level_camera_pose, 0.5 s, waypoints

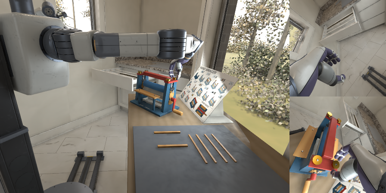R 191 200 901, 0 100 0, -44 0 90, 36, tips 15 21 124, 24 72 125, 6 73 125, -10 40 66, -22 39 59. L -571 38 1178, 0 100 0, -28 0 -96, 42, tips 15 -18 125, 21 -75 125, 4 -76 125, -12 -76 122, -27 -78 109. Base. Camera 1258, 2 35 94, 100 -4 0
R548550475500600500456500590036t500500500i500500500m500500500r500500500l500500500 L357510544500600500472500404042t500500500i500500500m500500500r500500500l500500500 B500500500

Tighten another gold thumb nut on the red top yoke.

R547550475500600500456500590022t500505500i500497500m500497500r500501500 Lt500501500i500501501
